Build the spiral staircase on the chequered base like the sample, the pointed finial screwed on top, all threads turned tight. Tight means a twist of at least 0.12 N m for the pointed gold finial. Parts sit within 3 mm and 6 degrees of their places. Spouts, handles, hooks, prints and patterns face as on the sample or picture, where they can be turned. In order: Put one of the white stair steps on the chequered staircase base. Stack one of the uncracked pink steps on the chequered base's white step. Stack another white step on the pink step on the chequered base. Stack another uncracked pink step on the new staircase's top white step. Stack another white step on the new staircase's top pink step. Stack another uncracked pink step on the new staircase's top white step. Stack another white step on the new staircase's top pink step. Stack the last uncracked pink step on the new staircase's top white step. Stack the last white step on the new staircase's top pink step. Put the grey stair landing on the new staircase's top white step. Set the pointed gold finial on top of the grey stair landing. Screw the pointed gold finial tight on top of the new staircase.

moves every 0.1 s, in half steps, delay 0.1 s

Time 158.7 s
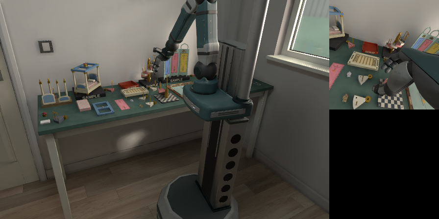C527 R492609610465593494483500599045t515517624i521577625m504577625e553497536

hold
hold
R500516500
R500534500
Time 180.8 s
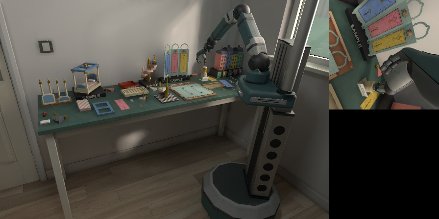C527 R586621722525593525429500570037t515521625i521573626m504573625e621518626

B546498460
B536498470
B524499479
B512499491
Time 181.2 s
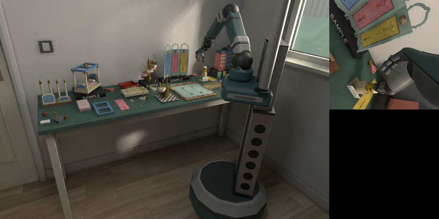C527 R586621735528593522438500579037t515521625i521573626m504573625e608518634

R500498498
hold
hold
hold
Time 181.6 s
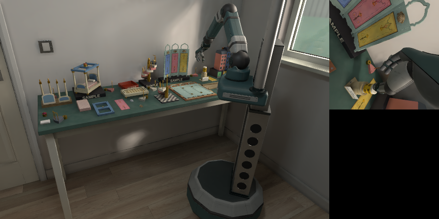C527 R586621736528593521439500580037t515521625i521573626m504573625e606518636

R497508520
R495516540
R495526558
R492532572500502500500
